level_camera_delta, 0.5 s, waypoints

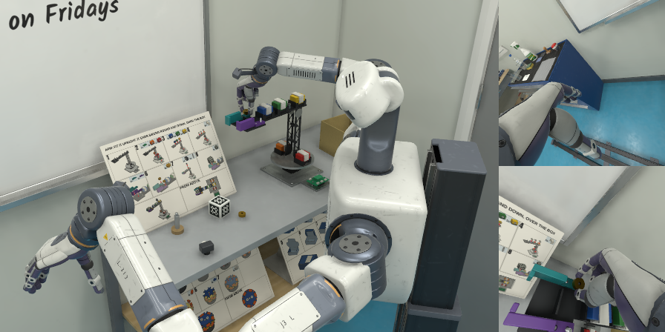R -2 742 1734, 0 100 0, -52 0 86, 7, tips 9 31 125, 21 62 126, 7 45 69, -10 42 62, -22 41 55. L -332 707 813, 0 100 0, 98 0 -19, 96, tips 15 12 123, 21 -106 124, 4 -106 125, -13 -107 122, -28 -104 102. Base. Camera 1039, 1 48 87, 100 -1 0

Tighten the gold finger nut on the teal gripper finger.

R500500500500500500505t509496500i494505500m500500500r500500500l500500500 L500500500
